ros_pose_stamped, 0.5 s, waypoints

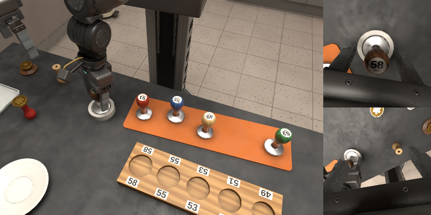R 526 -189 241, 0 0 -100, -38 -93 0, 110. L 505 -37 64, 15 -9 -98, -50 -87 0, 72. Camera 845 276 576, -57 -19 -80, -31 95 0
right_pose: {position: {x: 0.5256, y: -0.1888, z: 0.2406}, orientation: {x: 0.981, y: -0.192, z: 0.001, w: 0.001}}
right_gripper: {position: 0.1100}
left_pose: {position: {x: 0.5053, y: -0.0367, z: 0.0644}, orientation: {x: 0.962, y: -0.258, z: 0.085, w: 0.022}}
left_gripper: {position: 0.0724}

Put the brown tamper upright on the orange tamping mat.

right_pose: {position: {x: 0.5261, y: -0.1888, z: 0.2402}, orientation: {x: 0.982, y: -0.187, z: 0.001, w: -0.002}}
left_pose: {position: {x: 0.5051, y: -0.0366, z: 0.0642}, orientation: {x: 0.962, y: -0.258, z: 0.085, w: 0.022}}
left_gripper: {position: 0.0305}
